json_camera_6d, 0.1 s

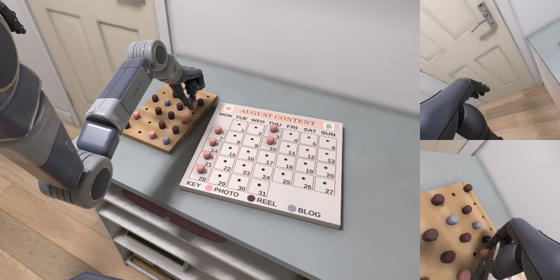R -52 -110 869, 31 73 61, 29 -68 67, 5, tips 15 31 124, 16 59 126, 7 44 66, -10 41 58, -21 40 53. L -529 -260 779, 3 71 70, -23 69 -69, 96, tips 15 12 123, 21 -106 124, 4 -106 125, -13 -107 122, -28 -104 102. Base. Camera 1353, -3 -71 -70
{"right": {"position": [-0.052, -0.110, 0.869], "rotation": [-0.904, 0.032, 0.426, 0.292, -0.683, 0.670], "gripper": 0.005, "thumb": [0.015, 0.031, 0.124], "index": [0.016, 0.059, 0.126], "middle": [0.007, 0.044, 0.066], "ring": [-0.010, 0.041, 0.058], "little": [-0.021, 0.040, 0.053]}, "left": {"position": [-0.529, -0.260, 0.779], "rotation": [0.974, 0.136, -0.183, -0.226, 0.691, -0.687], "gripper": 0.096, "thumb": [0.015, 0.012, 0.123], "index": [0.021, -0.106, 0.124], "middle": [0.004, -0.106, 0.125], "ring": [-0.013, -0.107, 0.122], "little": [-0.028, -0.104, 0.102]}, "base": [0.000, 0.000, 0.000]}

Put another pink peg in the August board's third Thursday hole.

{"right": {"position": [-0.037, -0.112, 0.847], "rotation": [-0.908, 0.041, 0.418, 0.279, -0.685, 0.673], "gripper": 0.000, "thumb": [0.017, 0.049, 0.119], "index": [0.019, 0.043, 0.119], "middle": [0.007, 0.044, 0.064], "ring": [-0.010, 0.041, 0.057], "little": [-0.021, 0.041, 0.052]}, "left": {"position": [-0.529, -0.260, 0.779], "rotation": [0.974, 0.136, -0.183, -0.225, 0.691, -0.687], "gripper": 0.096, "thumb": [0.015, 0.012, 0.123], "index": [0.021, -0.106, 0.124], "middle": [0.004, -0.106, 0.125], "ring": [-0.013, -0.107, 0.122], "little": [-0.028, -0.104, 0.102]}, "base": [0.000, 0.000, 0.000]}
